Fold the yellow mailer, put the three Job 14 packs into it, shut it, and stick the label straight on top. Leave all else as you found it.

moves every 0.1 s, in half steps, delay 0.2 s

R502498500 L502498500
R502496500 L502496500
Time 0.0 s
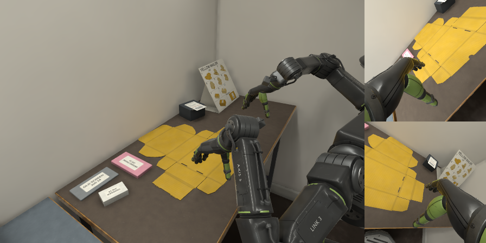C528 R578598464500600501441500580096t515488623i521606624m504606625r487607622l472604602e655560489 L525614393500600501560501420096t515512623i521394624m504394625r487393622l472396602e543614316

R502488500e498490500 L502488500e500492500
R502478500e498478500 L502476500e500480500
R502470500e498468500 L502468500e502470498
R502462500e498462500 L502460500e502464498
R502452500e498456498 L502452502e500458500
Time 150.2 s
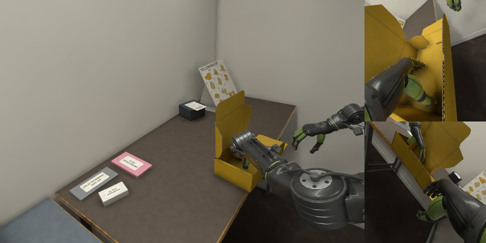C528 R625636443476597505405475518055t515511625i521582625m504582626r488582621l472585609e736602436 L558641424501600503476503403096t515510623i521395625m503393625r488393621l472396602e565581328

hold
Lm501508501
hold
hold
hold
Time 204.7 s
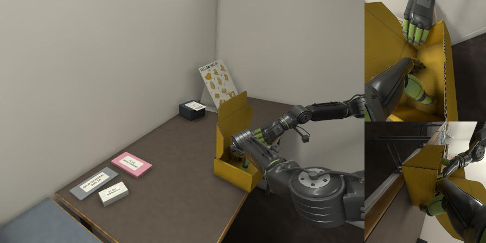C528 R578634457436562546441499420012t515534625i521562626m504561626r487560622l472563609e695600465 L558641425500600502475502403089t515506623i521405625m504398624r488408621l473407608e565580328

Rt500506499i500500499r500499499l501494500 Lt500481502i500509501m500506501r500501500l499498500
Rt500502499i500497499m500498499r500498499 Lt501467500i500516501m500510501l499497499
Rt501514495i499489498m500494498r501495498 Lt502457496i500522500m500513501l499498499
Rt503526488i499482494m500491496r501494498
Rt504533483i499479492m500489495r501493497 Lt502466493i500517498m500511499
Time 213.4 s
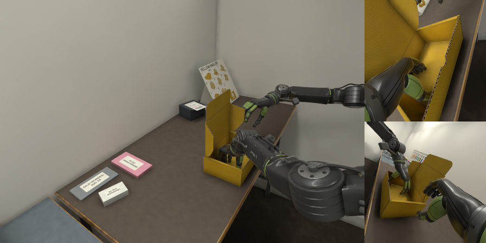C528 R575615470449580468427440468055t515512624i521582625m504582625r487582622l473584609e687591472 L548641427500600501522501402069t515494625i521411625m504409625r488410621l472409609e564577329

R496462479503508496500
R487430461505518493500m500501500
R484412451506522491500 Lm500497501
R484412451504520490500
R482412450503520492500 Lt499503499
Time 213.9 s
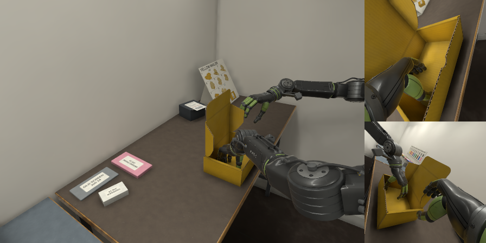C528 R573600463450584477420446476055t515512624i521582625m504581625r487582622l473584609e690581477 L548641427499600501522501402070t515495625i521411625m504409626r488410621l472409609e564577329

R482414450504520490500 Lm501498500
R482414452504522490500 Lt499504499
R477416459504522490500 Lm500499501
R462422473503522492500
R448430487503522492500 Lm500500501
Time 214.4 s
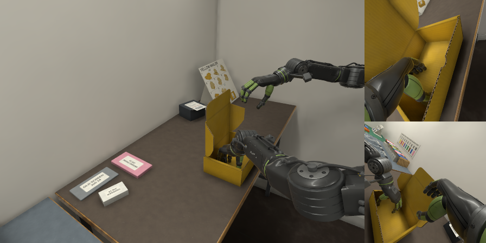C528 R569580452454588489413453488055t515512624i521582625m504582625r487582622l473584609e681571481 L548641427500600501522501402071t515496624i521411625m504409625r488410621l472409609e564577329

R435448501504522490500
R425464513506522491500
R417484522506522491500 Lm501500501
R421502525504520490500e421482474 Lt500501501m501501501
R453524514503514494500
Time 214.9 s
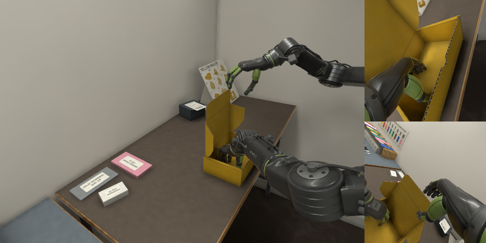C528 R550568454461592501408461506055t515512624i521582625m504582625r487582622l473584609e656567476 L548641428500600502522502402072t515497624i521411625m504409625r488410621l472409609e564577329

R489542504 Lt500500501
R504552499 Lm500501501
R509550495
R524534482 L503514492
R542516469 Lm500502501
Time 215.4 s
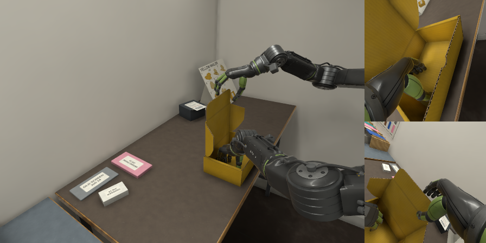C528 R545579456463593505408463511055t515512624i521582625m504582625r487582622l473584609e653570474 L548641428499600501522501402071t515497625i521411625m504410625r488410621l472409609e564577329

R549506462
R549506462 Lt499499499
R551506464
R551508464 Lt500499499
R549512464i500498500 Lm500502500
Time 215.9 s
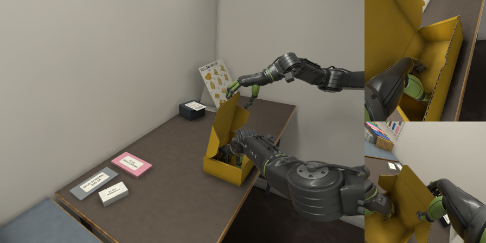C528 R558582447463593505408462511056t515512624i521584625m504582625r487582622l473584609e661573477 L548641428499600502522502402071t515497624i521411625m504410626r488410621l472409609e564578329

R545518463i500495500
R543528465500498500500e530508505 Lm500502500
R538538470500498502500i501492500 Lt500498501
R528552477501498504500i501490500m500499500 Lt500497501m500503501
R515564486503498509500i501489500
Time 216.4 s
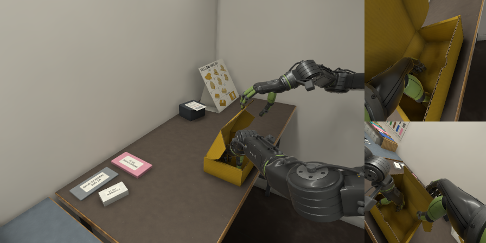C528 R570589439460592505409460511059t515512624i520587625m504585625r487582622l473584609e669576478 L548641428499600502522502402072t515497624i521411625m504410625r488410621l472409609e564578329

R491566503501500516500i501489500m500496500 Lm500503501
R471560517502500525500m501494499
R457542527502500521500i500501500m501494500 Lm500504501
R449520534502500514500i499505500 Lt501498500
R445506537500500510500m500500501 Lm501505501
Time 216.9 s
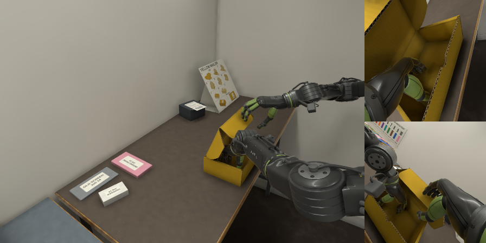C528 R566600441444583507418444510052t515512624i522576625m504581625r487584621l473584609e677586475 L549641427499600501522501402071t514496624i521411625m504409625r488410621l472409609e564578329

R445502535501500508500m500502500
R447500535r500498500
R456494529e469484503
R498474500r500497500 Lm500505500
R535448474498500498500 Lt501496500
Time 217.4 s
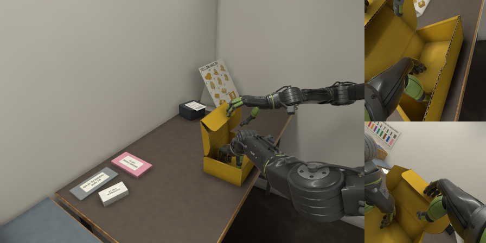C528 R552599451439579508422438509055t515512624i521581625m504582625r487583621l473584609e670587474 L548641428499600502522502402071t515497624i521411625m504410626r488410621l472409609e564578329

R526422480498500487500m499500501r501500500
R504410499498500479500r500501500 L503508492
R531426499499498484500 L501484492
R569454490 L503454492e489472492
R559474490 L516422489508496501500t500501500m499500500e479462470
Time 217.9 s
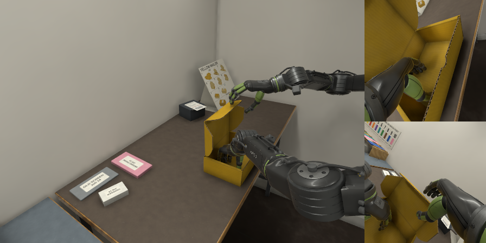C528 R559582448447585506416447510055t515512624i521581625m504582626r488582621l473584609e670575478 L548640427500600500522500402067t516494624i521411625m504413625r488410621l472409609e564577329

R525490494 L530412481517490505500t499502500m500497500
L530412477521488506500m500496500
R497498495 L526420480522490504500
L517450487t500501500
L509484495504498501500
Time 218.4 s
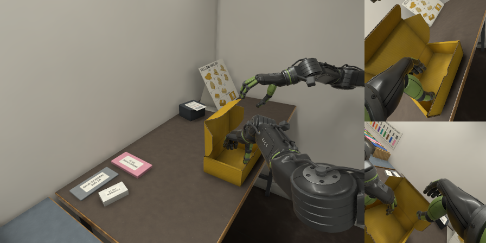C528 R566579447448585506416447510055t515512624i521581625m503582626r487582621l473584609e675572480 L554618423495599515529516406069t515495624i521411625m504411626r488410621l472409609e559570316

hold
L502500498
R506498499 L498496489500502500500t500506500i500495500m500495500r500495500l500495498
R526496505501498496500 L486492455498508500500t500517499i500484500m500483500r500487500l501491496
R544496514499496492500 L472488418494512499500l501491496
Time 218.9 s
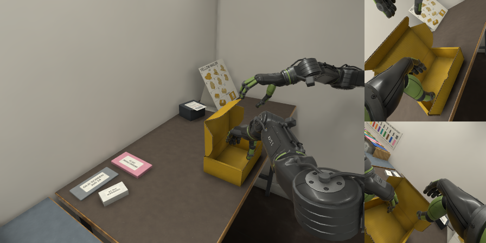C528 R567579447448585506416447510055t515512624i521581625m503582626r487582621l473584609e676572480 L555616423494598517529518406071t515496624i521410625m504410626r488409621l472408608e559570315

R554496518500494490500 L462488402494514499500l500492496e493468415
R553500520500494488500 L458490403494514499500i500498499r500494500l499494497
R551504521500494488500 L454496407494514499500
R549508523500494488500 L451500410494516497500
R548512525500494488500 L445504411494516497500i500496499
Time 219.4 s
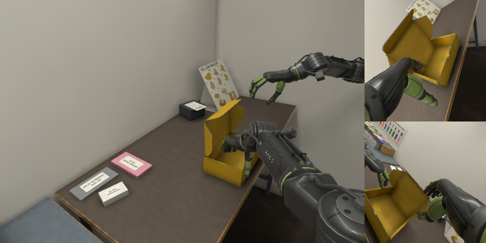C528 R580579453456590504411456505055t515512624i521581625m503582626r487582621l473584609e690564482 L544614398496599512517513402096t515512623i521398625m504394626r488394621l472396602e558564293

R548514525500494488500 L442508413494514499500
R548516525500494488500 L442512413494514501500
R548518527498494487500 L442516415494516501500
R546520528498496487500 L442518415492516499500
R546522528500496490500 L442518415492516499500e507502485
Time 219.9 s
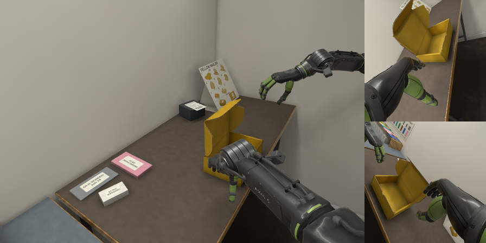C528 R594584460466594501406466500055t515512624i521581625m503582626r487582621l473584609e705557480 L529617375499600507503508400096t515512623i521395625m504394626r488393622l472395602e561565280

R546522526500494490500 L442518415494516501500e504500490
R544522526500494488500 L444518415494514501500
R546522526500494488500 L444520415494514501500
R542520526500494490500 L447518422494514501500
R526512515499496494500 L468510452496510499500
